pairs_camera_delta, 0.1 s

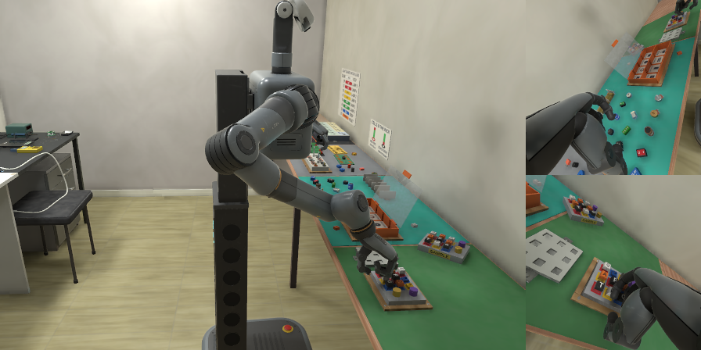R 299 270 1043, -14 94 32, 98 17 -7, 11, tips 17 28 108, 26 69 113, 6 44 75, -13 40 66. L 242 -117 1744, -1 94 34, -87 -18 46, 27, tips 17 -17 107, 27 -76 109, 6 -44 75, -13 -40 67. Base. Camera 644, 2 -94 -34

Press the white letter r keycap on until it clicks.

R: position x=+1 y=+0 z=-8 rotation rx=+0.3 ry=+1.8 rz=-4.8 grip=+1 thumb thumb_x=+0 thumb_y=+0 thumb_z=+0 index index_x=+0 index_y=+0 index_z=-1 middle middle_x=+0 middle_y=+0 middle_z=+0 ring ring_x=+0 ring_y=+0 ring_z=-1 | L: position x=+0 y=+0 z=+1 grip=-1 thumb thumb_x=+0 thumb_y=+0 thumb_z=+0 index index_x=+0 index_y=+0 index_z=+0 middle middle_x=+0 middle_y=+0 middle_z=+0 ring ring_x=+0 ring_y=+0 ring_z=+0 | base forward=+0 left=+0 turn_left=+0.0
